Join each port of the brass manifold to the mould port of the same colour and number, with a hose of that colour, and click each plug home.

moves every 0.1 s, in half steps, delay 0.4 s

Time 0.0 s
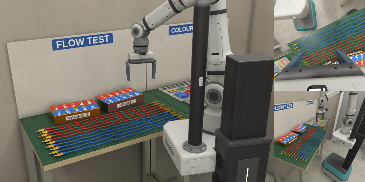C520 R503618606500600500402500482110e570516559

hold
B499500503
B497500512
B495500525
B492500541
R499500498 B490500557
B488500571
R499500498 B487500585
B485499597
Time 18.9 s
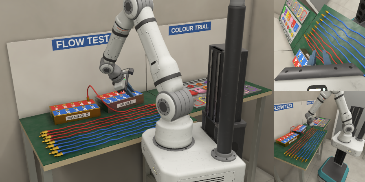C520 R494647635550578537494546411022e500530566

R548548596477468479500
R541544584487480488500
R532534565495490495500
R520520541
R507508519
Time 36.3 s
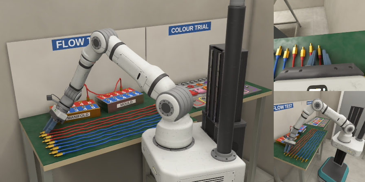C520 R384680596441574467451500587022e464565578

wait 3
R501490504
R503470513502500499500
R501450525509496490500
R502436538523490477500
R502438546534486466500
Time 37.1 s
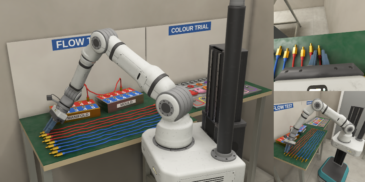C520 R384680596441574467451500587015e464565578

R502448552540486459500
R503462559543486458500
R503474563543486456500
R503480563544484454500
R503482563544484454500
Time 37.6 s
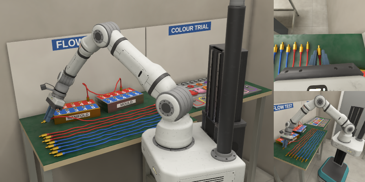C520 R385667605458588478445495583015e467558574

R504484561544484454500
R504484561545486456500
R504486561545484456500
R506488560544484454500
R510494561544484454500
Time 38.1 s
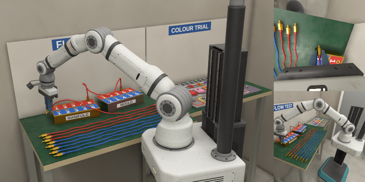C520 R385660621497599512431490572015e460563570

R514498562544484454500
R523504568536486460500
R537514578524492473500
R543522578512496487500
R537522562
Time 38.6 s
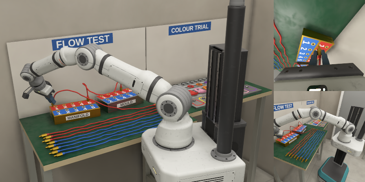C520 R387656637530581550419494558015e449579567

R523516535
R510508515
hold
hold
hold
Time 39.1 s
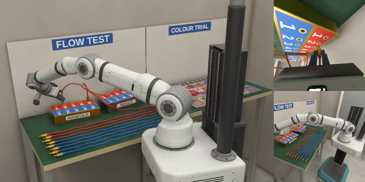C520 R395660655539567563415499553015e448591572

R501504496501500498500
R500510494
R499512496502500499500
R500510500
R500510500
R500512500
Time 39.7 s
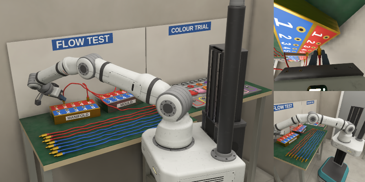C520 R396660656539567563415500553015e448592574

R500518500498500501500
R502522501496500501500
R502528501
R502532501496500501500
R500536500
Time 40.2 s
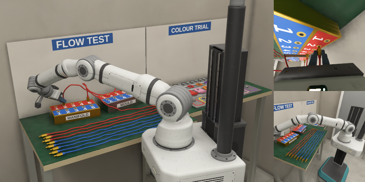C520 R396663656540566564415499553015e447593573

R500540500493500502500
R502538501
R503536503
R502536501
R502534501
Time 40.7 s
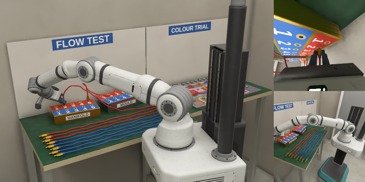C520 R396665656539566564415499553015e447595574

R502516501496500499500
R501500498499500498500
R501496498
hold
R501494498
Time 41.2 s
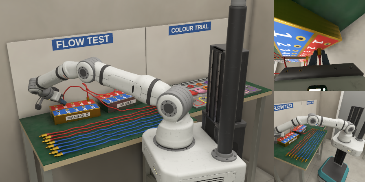C520 R396666656539566564415498553015e447596574

hold
R501494498500500500510
R501494498500500500507
hold
R501498498
hold
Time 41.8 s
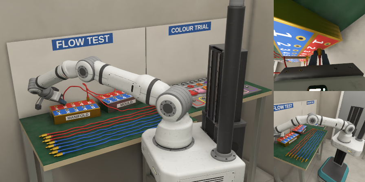C520 R396666656539566564415499553015e447594574

R501502498
R498500493
R485494473
R470486450
R461476423499498498500
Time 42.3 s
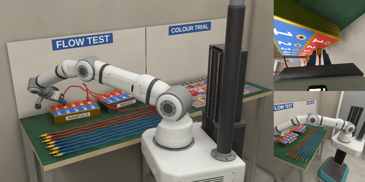C520 R396665655539566564415499553022e447594573

R466470406495494495500
R502466401489484489500
R547466405482476483500
R581464416473466476500
R595468425467460470500
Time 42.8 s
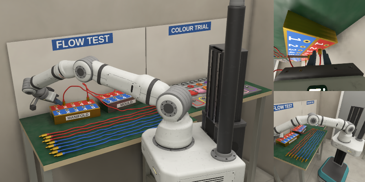C520 R390662646540566564415500553022e445593568

R603470429464456465500
R606470432462454465500
R611468441462452465500
R617470451462452465500
R623474467462452465500
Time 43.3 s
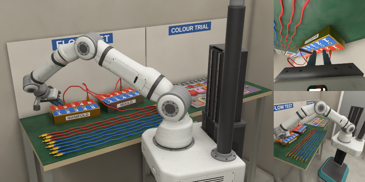C520 R402654622536571561407523528022e453563556

R627478483463452463500
R628482502463452463500
R628486518462452465500
R624492538462452465500
R620496554463452463500
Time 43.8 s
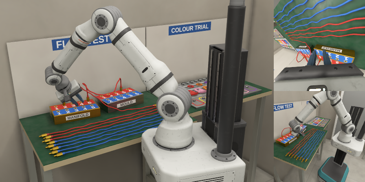C520 R431646608535578551418552476022e473538550

R613502564463452463500
R607506571464452463500
R603514578464450465500
R600520581464450465500
R595528586464450463500
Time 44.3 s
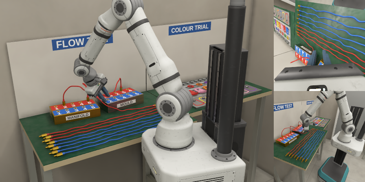C520 R464643613541582540458556429022e491528553

R587534590464450463500
R580542594466452466500
R575548595469458469500
R568552591478468475500
R559552587486478484500
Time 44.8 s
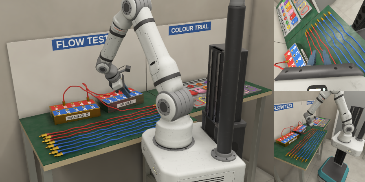C520 R490647633550580533511532406022e498530566

R547544571492488492500
R533534553
R517520529
hold
hold
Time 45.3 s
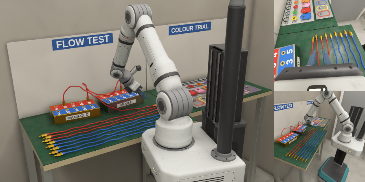C520 R509660656558575531545502411022e500543586

hold
R511510511499502504500
R523520523498506508500
R531526529497512510500
R531528531495514511500
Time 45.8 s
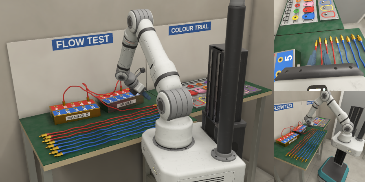C520 R514664663559575531547500412022e502548592

R531528531494514513500
R531528529494512513500
R525530523498508508500
R515530514
R506528508500500500500
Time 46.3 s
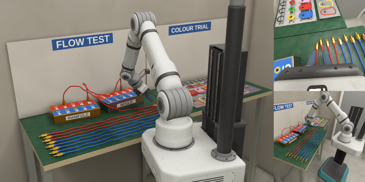C520 R519669668556579525541500409022e506552598

R503522503
R498514506
R495506509
R496506507
R499512504
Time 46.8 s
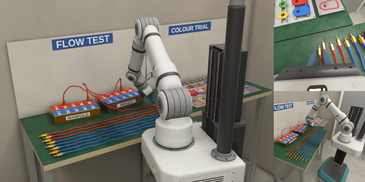C520 R525677673553583520535500406022e510558604

R500510500
R500504500
hold
hold
R500500500500500500479
